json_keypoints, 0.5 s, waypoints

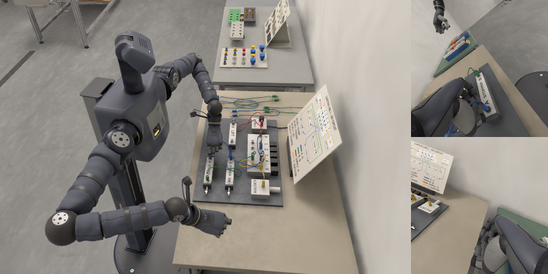R 440 -300 243, -6 34 -94, 98 18 0, 12, tips 17 28 106, 17 66 108, 6 44 74, -10 40 66, -21 39 59. L 277 187 81, -3 -7 -100, -27 96 -6, 0, tips 18 -37 106, 19 -56 108, 7 -45 62, -10 -43 56, -22 -42 51. Base. Camera 649 -961 1250, -24 71 -66, 96 29 -4
{"right": {"points": [447.3, -340.7, 355.7, 424.4, -303.2, 242.9, 455.8, -297.6, 242.9], "thumb": [17.1, 27.9, 106.5], "index": [17.4, 66.0, 108.1], "middle": [6.5, 43.7, 74.3], "ring": [-10.0, 40.3, 66.2], "little": [-21.0, 39.2, 59.3]}, "left": {"points": [280.3, 196.1, 200.5, 274.2, 196.7, 80.2, 279.6, 177.5, 81.5], "thumb": [17.6, -37.2, 105.5], "index": [18.9, -55.6, 107.6], "middle": [6.7, -45.3, 62.4], "ring": [-9.9, -42.9, 55.6], "little": [-22.0, -42.1, 50.9]}, "base": [0.0, 0.0, 0.000]}

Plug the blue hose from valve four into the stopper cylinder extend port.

{"right": {"points": [447.3, -340.8, 355.3, 424.4, -303.2, 242.5, 455.8, -297.7, 242.5], "thumb": [17.1, 28.4, 106.6], "index": [17.4, 65.9, 108.0], "middle": [5.7, 43.7, 74.0], "little": [-20.7, 39.2, 59.3]}, "left": {"points": [279.6, 197.1, 191.6, 273.3, 198.0, 71.3, 278.7, 178.8, 72.6], "thumb": [18.3, -42.6, 102.9], "index": [19.8, -50.4, 104.7], "middle": [6.7, -44.5, 63.0], "ring": [-10.2, -42.3, 55.8], "little": [-21.7, -42.1, 51.0]}}
